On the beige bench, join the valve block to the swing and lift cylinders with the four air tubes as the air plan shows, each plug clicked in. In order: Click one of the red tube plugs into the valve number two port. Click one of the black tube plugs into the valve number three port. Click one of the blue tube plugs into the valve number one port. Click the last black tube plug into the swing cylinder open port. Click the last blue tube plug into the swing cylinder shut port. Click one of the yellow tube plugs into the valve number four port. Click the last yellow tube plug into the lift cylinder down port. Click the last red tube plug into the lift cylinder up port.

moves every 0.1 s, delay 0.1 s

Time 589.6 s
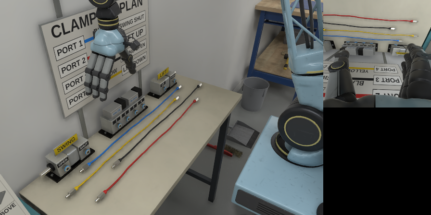C536 R462612440500600499446499416152t500408676i530590678m500590678r470590678e567500419

hold
Ri500503499r500503499
Ri500513494r500513494
Ri500521490r500521490
Ri500528482r500528482
Ri500521485r500521485
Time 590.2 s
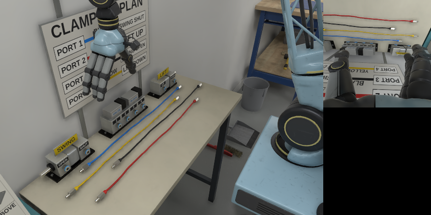C536 R462612440500600499446499416152t500408676i530606671m500590678r470606671e567500419

Ri500512490r500512490
hold
Ri500508494r500508494
Ri500507494r500507494
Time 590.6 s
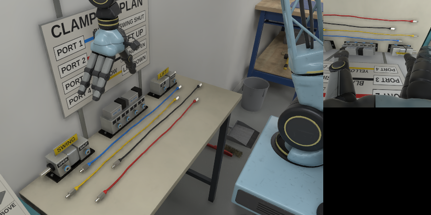C536 R462612440500600499446499416152t500407676i530618663m500590678r470618663e567500419

R500501499t500504500m500497500
R500503496t500507500m500493500
R499507492t500510500m500490500
R498512487t500511500m500489500
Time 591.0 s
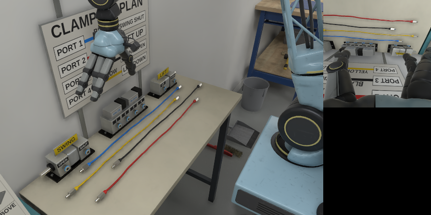C536 R462613439500600499446499416149t500412676i530625657m500585679r470625657e567500419

R498515483500498500500t500510499m500489499
R498517481500496500500t500508499m500489499
R499517481500493500500t500507499m500490499
R498516482500490500500t500506500m500490500
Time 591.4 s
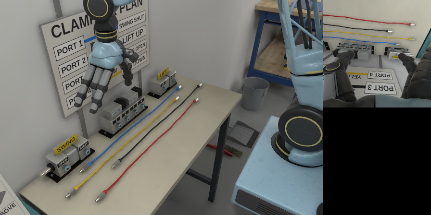C536 R461620432501600499449500414124t500424676i530625657m500571678r470625657e565500419

R498515483500487500500t500507500m500489500
R498514484500486501500t500507500m500488500
R498514484500486501500t500508500m500488500
R499514484500486500500t500509500m500488500
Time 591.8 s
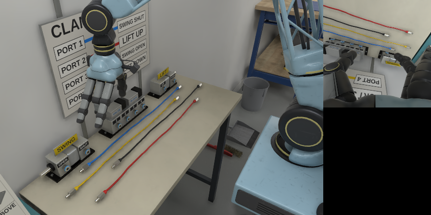C536 R460626425501600500466500406104t500431676i530625657m500558678r470625657e562502419

R498514484500486500500t500509500m500488498
R498514484500486500500t500509500m500488492
R498513485500487500500t500509500m500488488
R498514484500487500500t500510500m500489485
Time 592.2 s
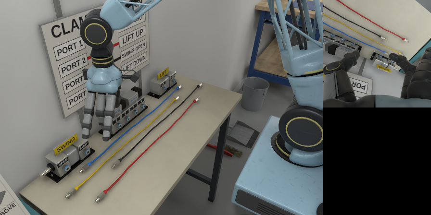C536 R460632418501600500486500401079t500440676i530625657m500543673r470625657e559503420

R499514484499486500500t500510500m500490489
R499514484499486501500t500509497m500490494
R498514484500486501500t500510492m500492498
R498514484500486500500t500511487m500497499
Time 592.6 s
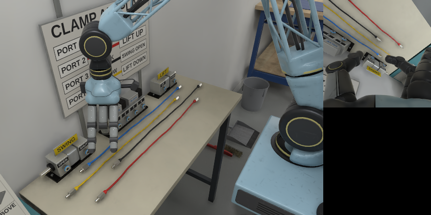C536 R459638412500600499506499400056t500451675i530625657m500530660r470625657e555505422

R498514484500486500500t500511484m500497500
R499514485500486500500t500511488
R499514484500486500500t500509493
R498515484500487500500t500507498
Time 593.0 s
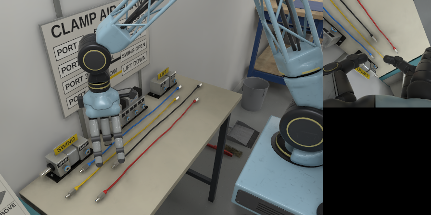C536 R458644405501600500527500404038t500465658i530625657m500526660r470625657e551507423

R498514484500487501500t500501502
R499513484500486501500t500498503i500498501m500493497r500498501
R499513484500486500500t500503501i500500499m500499500r500500499
R498514485500486500500t500504499i500501499m500501500r500501499
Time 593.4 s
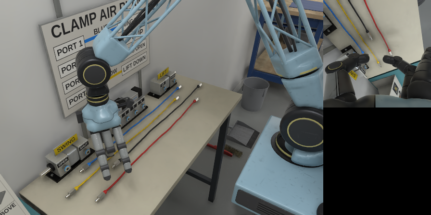C536 R457650398500600500545500411032t500468659i530623658m500523659r470623658e546510424

R498514484500486500500
R498514484500486500500
R498514484500486501500
R499514484500487501500
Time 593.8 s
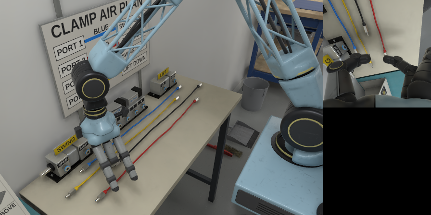C536 R456656392501600500562500422031t500471658i530625656m500526660r470625656e540513424

R499514484500487500500
R498515483500487500500
R498516484499488500500
R499516483500490500500
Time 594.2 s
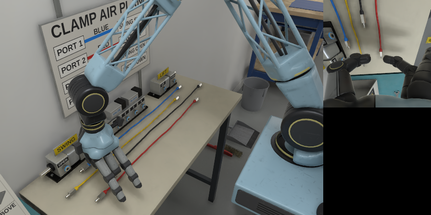C536 R455662385500600501576500435031t500472658i530625656m500526660r470625656e535517425

R499514484500494500500
R498512486
R499509490499499501500
R499506494
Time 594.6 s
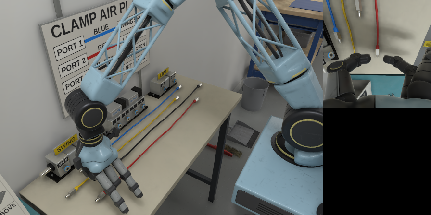C536 R455668379500600500581500441031t500472658i530625656m500526660r470625656e529521423

R500502497500500500500
hold
hold
R500501500
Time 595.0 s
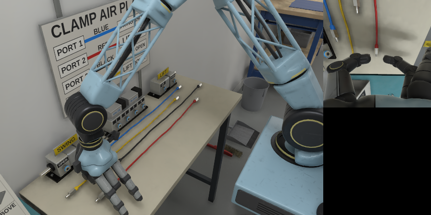C536 R455669377500600500581500442031t500472658i530625656m500526660r470625656e528521423

R500505501
R501510501500499500500
R502516501500498500500
R502520501500498500500
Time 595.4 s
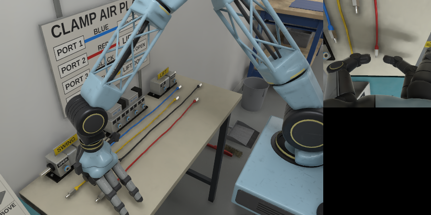C536 R455672378500600500582500442031t500472658i530625656m500526660r470625656e526522423

R501519501
R501516502500499501500
R501511501
R500506500
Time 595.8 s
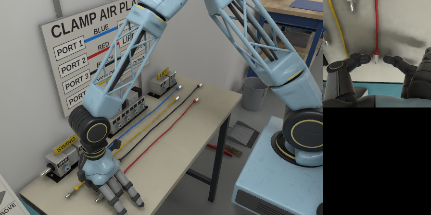C536 R455679378500600500583500444031t500472658i530625656m500526660r470625656e522526423

R499502500500500500500
hold
hold
hold
R501501500
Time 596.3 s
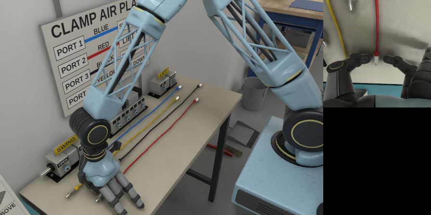C536 R455680378500600500583500444031t500472658i530625656m500526660r470625656e521527423

R501502500
R500503500
R500504500
R500504500
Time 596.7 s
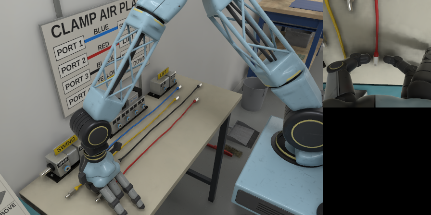C536 R455681378500600500583500444031t500472658i530625656m500526660r470625656e521527423

R500504500
R500504500
R500500500t500499500
Rt500501500i500498502m500497500r500498502
Rt500503499i500494505m500495499r500494505
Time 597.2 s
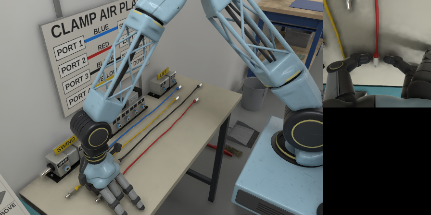C536 R455682378500600500583500444031t500472658i530625656m500526660r470625656e520528422

Rt500504498i500493506m500493497r500493506
Rt500505499i500493506m500494498r500493506
Ri500492506r500492506
Rt500498501i500503497m500503502r500503497
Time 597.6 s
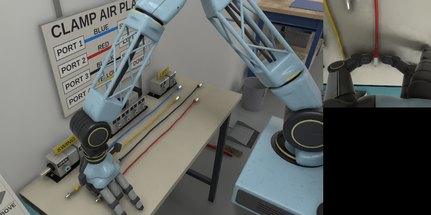C536 R455682378500600500583500444021t500475657i530621661m500519657r470620661e520528423

R500500501t500501501i500505496m500500503r500505496
R500499501t500504501m500498503
hold
R500498500t500506500m500495500
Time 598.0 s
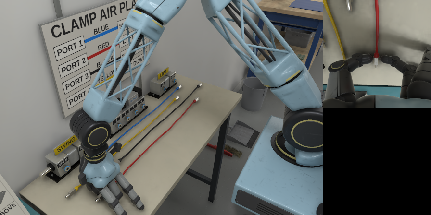C536 R455682378500600500583500444019t500477658i530625657m500519660r470624657e520528423

R500499500t500505500m500494500
Rt500504500
Rt500499499m500499499
R500499500t500501498i500497502m500495497r500498502
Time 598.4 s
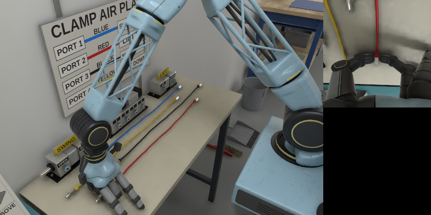C536 R455681378500600500583500444010t500481658i530625657m500515661r470625657e521527423

Rt500503498i500496503m500494496r500497503
Ri500495504m500494498
Ri500495504m500497499r500497502
Rt500504499m500496499r500498502
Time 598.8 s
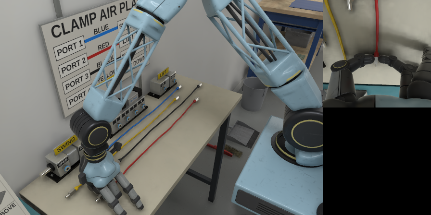C536 R455681378500600500583500444008t500481657i530621660m500513659r470622659e521527422

Ri500495504m500495498r500498502
R501497500t500505498i500496503m500494497r500495504
R502492501i500496503m500492497r500497502
R504484502499502500500t500506497i500496503m500491496
